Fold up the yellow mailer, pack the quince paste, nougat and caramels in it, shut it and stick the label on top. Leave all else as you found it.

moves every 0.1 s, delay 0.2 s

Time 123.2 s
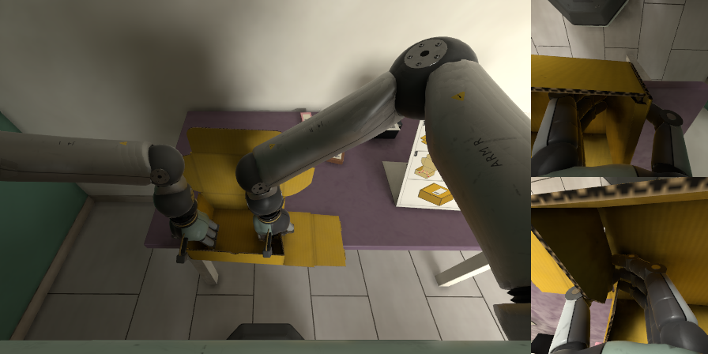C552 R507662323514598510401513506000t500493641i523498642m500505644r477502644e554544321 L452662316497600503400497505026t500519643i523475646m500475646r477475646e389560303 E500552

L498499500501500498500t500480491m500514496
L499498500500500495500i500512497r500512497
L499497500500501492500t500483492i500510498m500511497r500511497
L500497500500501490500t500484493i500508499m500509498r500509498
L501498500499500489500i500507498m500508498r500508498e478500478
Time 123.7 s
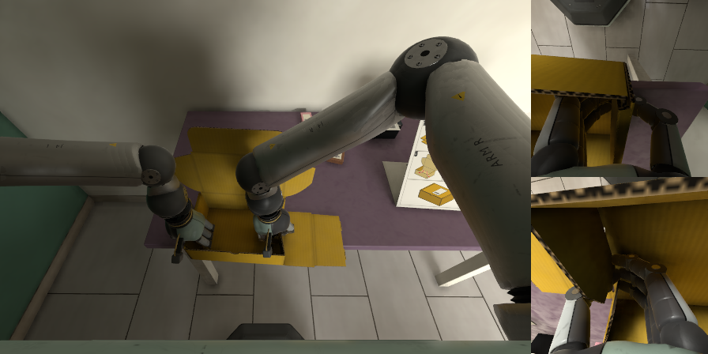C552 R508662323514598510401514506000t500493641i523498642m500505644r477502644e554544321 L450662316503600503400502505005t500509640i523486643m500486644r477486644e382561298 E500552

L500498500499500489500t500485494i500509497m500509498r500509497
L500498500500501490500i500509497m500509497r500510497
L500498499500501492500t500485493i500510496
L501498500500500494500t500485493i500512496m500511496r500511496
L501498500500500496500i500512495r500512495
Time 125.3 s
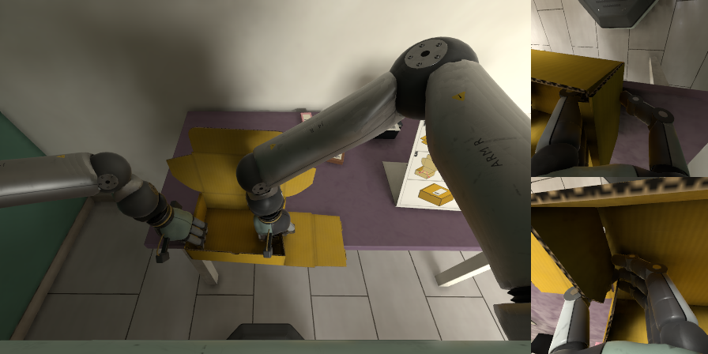C552 R508662323514598510401514506000t500491641i523499642m500505644r477503644e554544320 L450663316526597502404526507003t500507641i523486645m500487646r477486646e371562284 E500552

R501497499t500498500i500503500r500502500
R501488499t500494501i500506501m500507501r500506500
R500477500t500487502i500515503m500511502r500513501
R500466500t500481503i500519503m500514502r500516502 Lt500486494i500514493
R500460499t500482503i500520503m500515502r500517502e506471495
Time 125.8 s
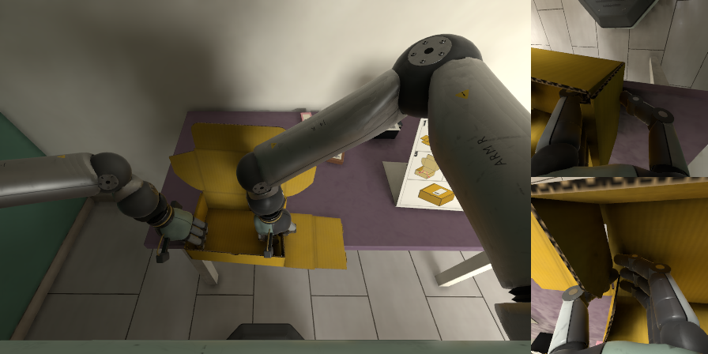C553 R508658322514598510401514506005t500488642i523503643m500510644r477507644e555541320 L450663316526597502404526507003t500508641i523487645m500487646r477486646e371562284 E500552

R498458500500500502500t500484502i500518502m500514501r500516501e509469493
R494461501500501505500t500486501i500516501m500514501r500515501
R487471502501502510500t500487500i500515500m500513500r500514500
R481481504502502515500t500487500i500514500m500513500r500513500 L501499499
R479489505501502518500t500489500i500511500m500510500r500510500 Li500515492
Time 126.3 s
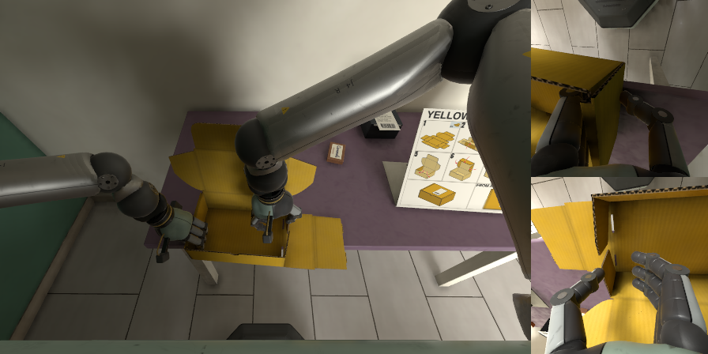C552 R506639323510599511401510506044t500467645i523528646m500529646r477529646e560528317 L450663316526597502404526507003t500508642i523487645m500487646r477486646e371562284 E500552

R478492505501502518500t500493500m500507500
R477493505502502518500t500498500
R476493504502502519500
R478494505502502519500t500501500r500501500e525515498 Lt500487494m500511495
R478494505502502518500
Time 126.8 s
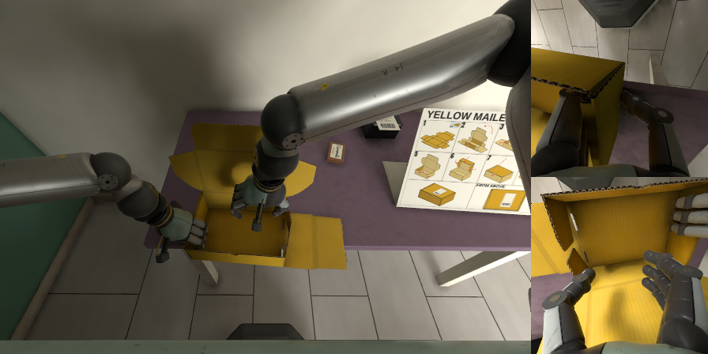C552 R492632326477596514404475510070t500454645i523542646m500542647r477542647e577532316 L450663316526597502404526507003t500508642i523487645m500487646r477486646e371562284 E500552

R478493504502502518500
R477493504502502519500
R478493505502502519500 Lt500487495i500516491
R478494505502502518500
R477494504502502518500
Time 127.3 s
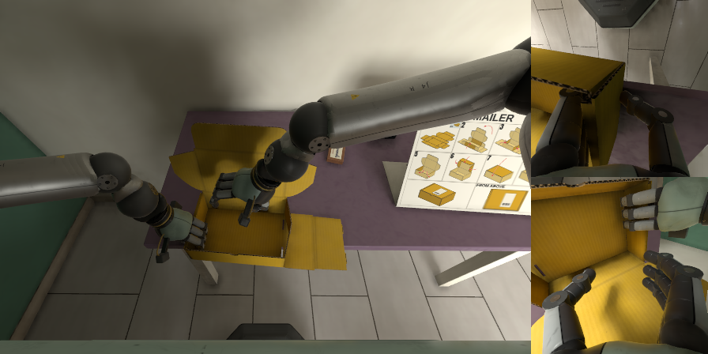C552 R479628330446582519418444512070t500455645i523543646m500543646r477543647e588544315 L450663316526597502404526507003t500508642i523487645m500487646r477486646e371562284 E500552

R477493504502502518500e511529497
R477493505502502519500e508530496
R477494504502502519500e505533496
R475497504502502518500e498536497
R473500505501502517500e492536498
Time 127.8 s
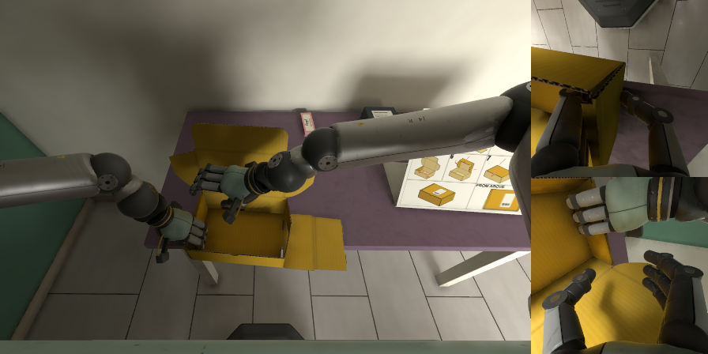C552 R466625333425562524439421513070t500455645i523543646m500543646r477543647e593556314 L449663316526597502404526507004t500508642i523487644m500487646r477486646e371562284 E500552

R472507503501502512500
R474513501501501506500
R477516500501500503500
R484515499 Lt500488495i500517490m500510496
R493513499
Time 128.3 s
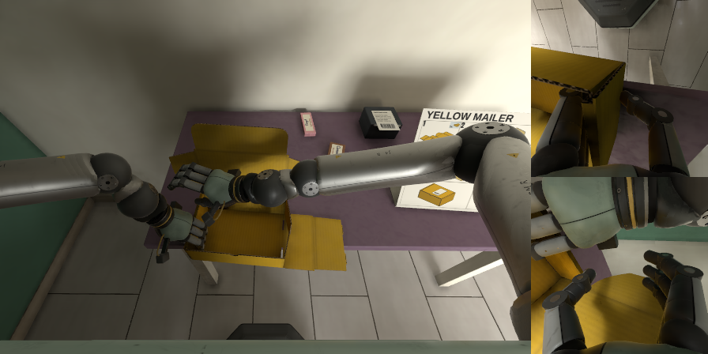C552 R450628336413541527461409513070t500455645i523543646m500543646r477543647e585575314 L449663316526597502404526507004t500508642i523487644m500487646r477486646e371562284 E500552

R499511499
R501510499
R501509498e497503500
R501509499
R501507499t500493500
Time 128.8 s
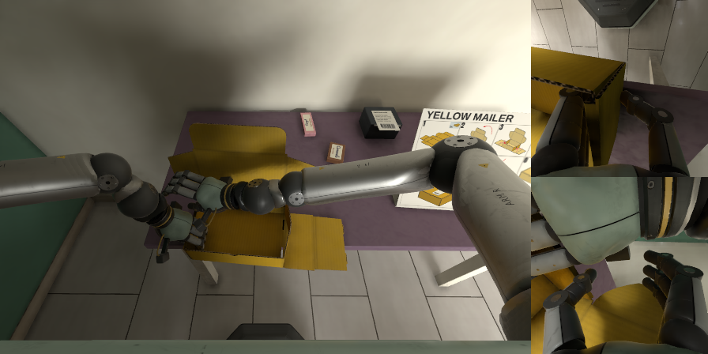C552 R447634336413540528462408512066t500460645i523543646m500543646r477543647e582579314 L449663316526597502404526507004t500508642i523488644m500487646r477486646e371562284 E500552

Rt500491500
R502505499t500488500
Rt500487500
Rt500485500
Rt500484500
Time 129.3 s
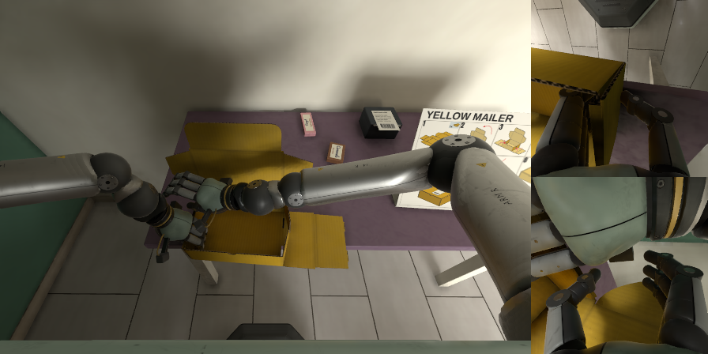C552 R447634336413541528461409512063t500463644i523543646m500543646r477543647e581579314 L449663316526597502404526506004t500508642i523488644m500487646r477486646e371562284 E500552

Rt500483500
Rt500483500
Rt500483499
R502510499t500483499
R502513499t500482499
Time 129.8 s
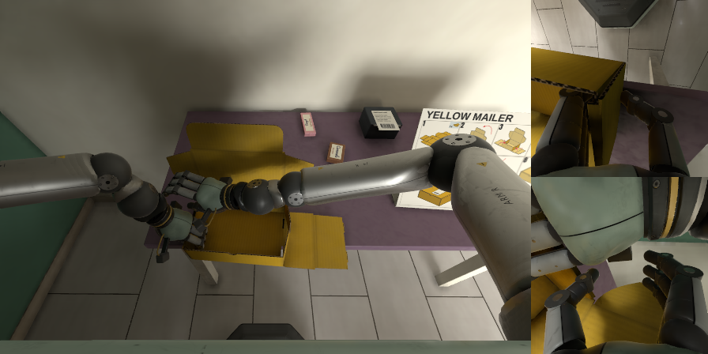C552 R446634336413541528461409512066t500459645i523543646m500543646r477543647e581578315 L449663317526597502404526506004t500508642i523488644m500487646r477486646e371562285 E500552

R502516499
R502518499t500480499
R502520499t500478498
R503522499t500476498
R504523499t500473498
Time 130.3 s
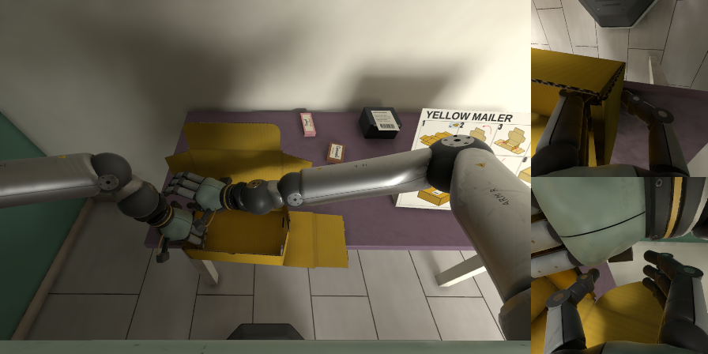C552 R446634337413541528461409512063t500462645i523543646m500543646r477543647e580579315 L449663317526597502404526506004t500509643i523488644m500487646r477487646e371562285 E500552

R504524499t500470497
R504523499t500467497
Rt500463497
Rt500460496
Rt500458495
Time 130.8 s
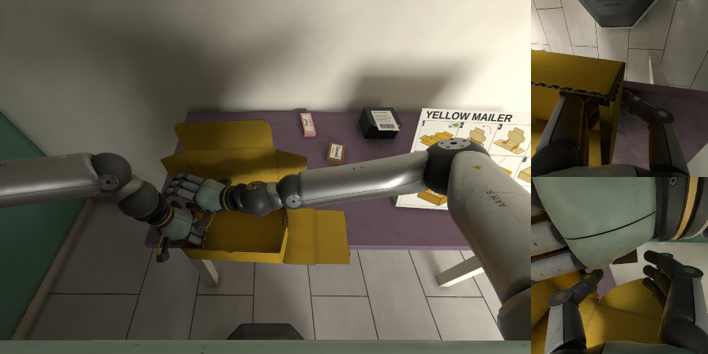C552 R446636337413540528462409512058t500468644i523543646m500543646r477543647e580580315 L449663317526597502404526506004t500509643i523488644m500488646r477487645e371562285 E500552

Rt500457495
Rt500456495
hold
hold
Rt500458494
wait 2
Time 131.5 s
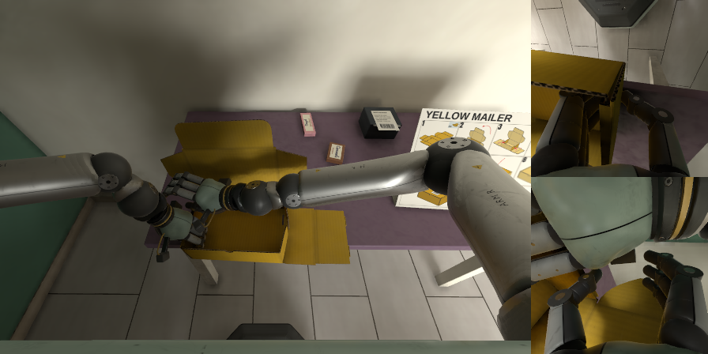C552 R445635337413540528462408512061t500464645i523543646m500543646r477543647e580580315 L449663317526597502404526506004t500509643i523489643m500488646r477487646e371562285 E500552

hold
hold
Lt500486494m500508497r500510496
hold
Rt500458494
hold
hold
hold
hold
hold
hold
hold
Rt500457493
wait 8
Rt500457493
hold
hold
hold
hold
hold
hold
Rt500456493
hold
hold
hold
hold
hold
hold
hold
R506524499
R506518499t500456492
R506512499
R505506499t500457492
R504502498t500483500i500498500m500498500r500498500e502499500
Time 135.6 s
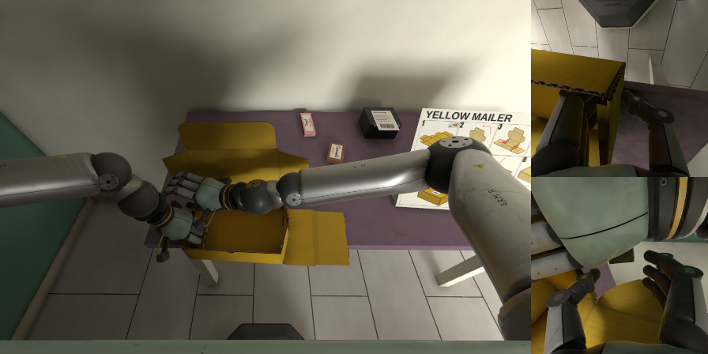C552 R446634337413541528461409512066t500459645i523543646m500543646r477543647e581579315 L449663317526597502404526506004t500509643i523488643m500488646r477487646e371562285 E500552

R504498498t500503501i500495500m500495500r500495500e503497500
R507492497t500510500i500491500m500491500r500491500e507495499
R518476496t500511500i500489500m500489500r500489500e520484498
R530466494t500511500i500488500m500488500r500488500 Lt500490496i500512493m500507497r500509496
R542477489t500510500i500489500m500489500r500489500 L501497498t500497499i500504498m500502499r500503499
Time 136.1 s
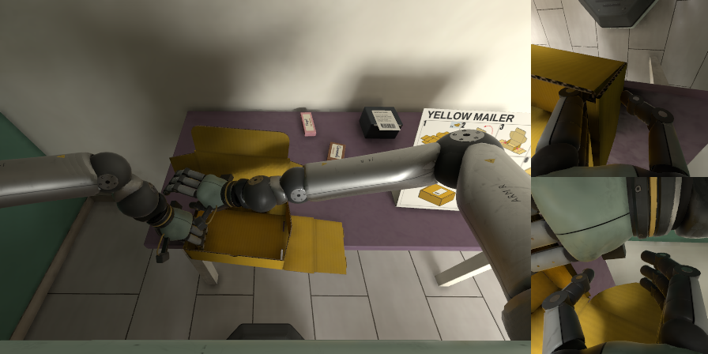C553 R450627335413541528461409512061t500457645i523535647m500535647r477535647e586574314 L450662316526597502404526507004t500509643i523488643m500487646r477486646e371562284 E500552

R548493485500499500500t500511500i500495500m500495500r500495500 L501496499t500501500i500499500m500499500r500499500
R551500484t500512500i500495500m500495500r500495500e546492476
R551502484499499500500t500504500i500498500 Lt500501500m500499500
R550502484t500511497i500492498m500492498r500492498 Lt500501500i500499500r500499500
R550503484500499499500t500502500i500499500m500499500r500499500 L501498499t500503500i500497500m500497500r500497500
